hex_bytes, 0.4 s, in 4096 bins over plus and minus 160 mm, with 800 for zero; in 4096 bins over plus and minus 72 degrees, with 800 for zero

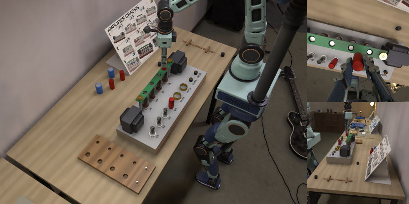R 47 958 996, 1 100 0, 4 0 100, 26. Base. Camera 2040, 0 79 62, 100 0 0

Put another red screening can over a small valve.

7EC3599037F4806785DD9800800800
